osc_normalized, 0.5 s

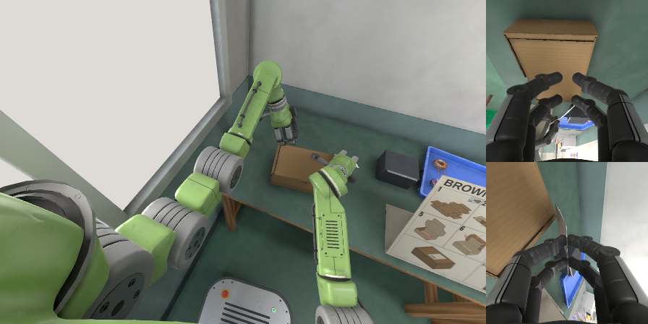R 599 -215 931, 78 -39 -50, 45 -22 87, 0, tips 18 -6 145, 18 6 146, -18 7 146, -18 -5 145. L 643 -14 945, 0 -42 -91, 100 -1 0, 13, tips 18 14 147, 18 -14 147, -18 -14 147, -18 14 146. Base. Camera 105 19 1494, 57 16 -81, 26 -96 0

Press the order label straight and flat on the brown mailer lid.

[-0.034, 0.581, 0.017, 0.006, 0.000, 0.067, 1.00, 0.000, 0.000, 0.000, 0.000, 0.000, 0.000, 0.000, 0.000, 0.000, 0.000, 0.000, 0.000, 0.000, 0.000, 0.000, 0.000, 0.000, 0.000, 0.80, 0.000, 0.000, 0.000, 0.000, 0.000, 0.000, 0.000, 0.000, 0.000, 0.000, 0.000, 0.000, 0.000, 0.000, 0.000]
